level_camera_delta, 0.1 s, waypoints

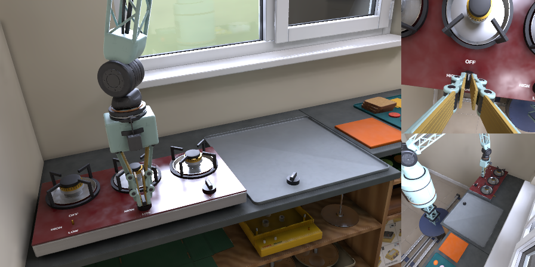R -200 551 794, 0 100 0, 95 0 30, 10. Base. Camera 1409, -3 43 90, 100 7 0

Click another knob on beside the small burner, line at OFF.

R500498500500500500513 B500500500
